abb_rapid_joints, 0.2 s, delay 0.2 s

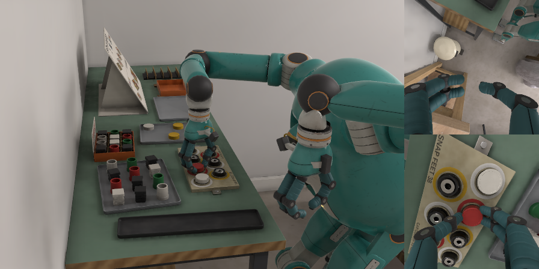R joints 107 49 -70 112 91 -92 58, 437 -55 32, 0 0 -100, 89 46 1, 28, tips 0 -23 145, 12 22 146, -12 23 146. L joints 94 127 -56 124 -61 93 -133, 322 427 169, 0 0 -100, -93 -36 0, 22, tips 0 20 129, 12 -19 131, -12 -19 131. Torso joints 398. Base. Camera 665 1118 651, -18 -90 -40, -98 19 2
T_ROB_R: MoveAbsJ [106.6,49.5,-69.6,111.9,91.4,-91.8,58.3], vmax, fine, tool0;
T_ROB_R: g_MoveTo 28.4;
T_ROB_R: Set_thumb [0.0,-23.2,144.6];
T_ROB_R: Set_index [11.5,22.0,145.9];
T_ROB_R: Set_middle [-11.5,22.7,146.2];
T_ROB_L: MoveAbsJ [94.4,127.2,-55.9,123.7,-61.3,93.1,-133.3], vmax, fine, tool0;
T_ROB_L: g_MoveTo 22.5;
T_ROB_L: Set_thumb [0.0,20.3,129.5];
T_ROB_L: Set_index [11.5,-19.5,131.0];
T_ROB_L: Set_middle [-11.5,-19.0,131.1];
Set_torso [398.0];
Set_base [0.0,0.0,0.0];

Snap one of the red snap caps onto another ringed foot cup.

T_ROB_R: MoveAbsJ [106.6,49.5,-69.5,111.9,91.5,-91.9,58.3], vmax, fine, tool0;
T_ROB_R: g_MoveTo 14.8;
T_ROB_R: Set_thumb [0.0,-19.6,143.7];
T_ROB_R: Set_index [11.5,19.0,144.9];
T_ROB_R: Set_middle [-11.5,19.7,145.2];
T_ROB_L: g_MoveTo 22.6;
T_ROB_L: Set_thumb [0.0,20.2,130.1];
T_ROB_L: Set_index [11.5,-19.6,131.0];
T_ROB_L: Set_middle [-11.5,-18.8,131.1];
Set_base [0.0,-0.2,0.0];
